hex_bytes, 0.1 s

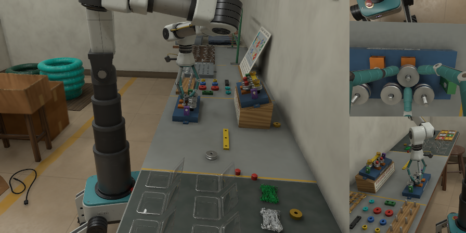R 50 479 1262, 1 100 1, 58 -2 81, 37, tips 0 -24 199, 22 13 200, -22 13 200. Base. Camera 544, 0 42 91, 100 0 0

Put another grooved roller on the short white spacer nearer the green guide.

7CD7D378B800800800C418007F280081C8098027EF802809800800800
